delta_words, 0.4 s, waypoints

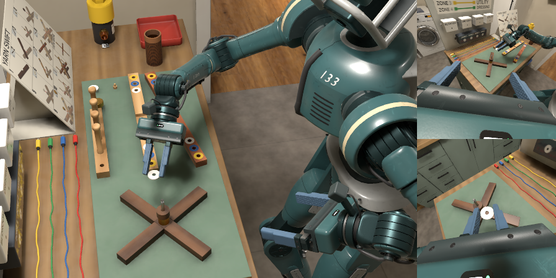R -133 1082 1036, -17 60 -78, -98 0 21, 29. L 138 891 740, -76 39 52, 60 12 79, 110. Base. Camera 1221, 0 69 73, 100 0 0

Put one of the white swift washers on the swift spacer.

R right 21 up 2 near 61 ccw 9 close 6 L right 0
